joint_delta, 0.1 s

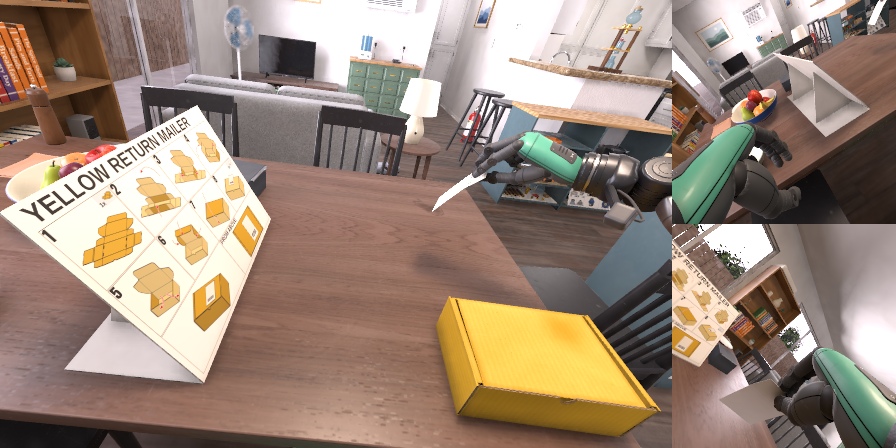R joints -2 66 43 89 128 -53 -68, 546 -513 991, 70 24 -68, 54 46 71, 0, tips 14 43 124, 21 53 126, 6 53 124, -10 43 56, -22 42 51. L joints 11 63 41 114 102 -89 -12, 438 366 970, 4 -27 -96, -83 52 -18, 33, tips 15 -23 125, 24 -71 125, 6 -71 125, -10 -40 66, -21 -39 59. Torso joints 139. Base. Head -25 20. Camera 204 -41 1192, 73 -40 -56, -41 -91 11

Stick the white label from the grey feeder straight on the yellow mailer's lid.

R502505493499500504499500t502522490i499485493m499489494r500499500l501499500 L501503494495500504497499t500500499m500500500r500500500l500500500 B458493462
